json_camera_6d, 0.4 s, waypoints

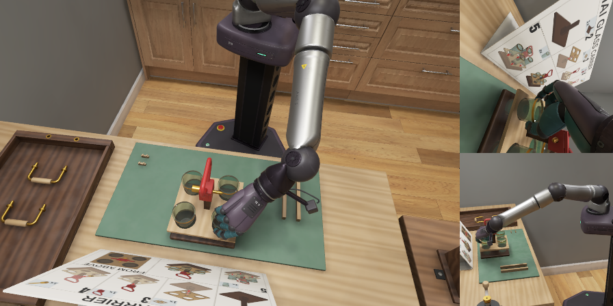R -14 161 676, -54 25 80, -48 69 -54, 31, tips 15 15 124, 16 77 126, 6 45 63, -10 43 56, -22 42 51. Camera 734, 5 -61 -79
{"arm": {"position": [-0.014, 0.161, 0.676], "rotation": [0.691, 0.676, 0.255, -0.477, 0.692, -0.541], "gripper": 0.031, "thumb": [0.015, 0.015, 0.124], "index": [0.016, 0.077, 0.126], "middle": [0.006, 0.045, 0.063], "ring": [-0.010, 0.043, 0.056], "little": [-0.022, 0.042, 0.051]}}

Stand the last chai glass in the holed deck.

{"arm": {"position": [-0.015, 0.163, 0.680], "rotation": [0.692, 0.676, 0.255, -0.477, 0.692, -0.542], "gripper": 0.040, "thumb": [0.015, 0.008, 0.124], "index": [0.015, 0.085, 0.126], "middle": [0.006, 0.044, 0.065], "ring": [-0.010, 0.042, 0.057], "little": [-0.022, 0.041, 0.053]}}
